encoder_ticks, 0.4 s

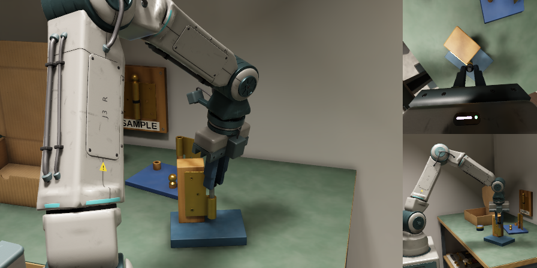R joints -31 27 -43 107 -143 -56 -100, 546 27 986, 7 20 -98, 94 -34 0, 18. Torso joints 504. Base. Camera -394 -332 1494, 86 35 -38, 37 -93 -1
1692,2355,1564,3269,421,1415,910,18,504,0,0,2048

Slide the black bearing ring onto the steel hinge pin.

1699,2364,1572,3277,432,1429,899,0,504,0,0,2048
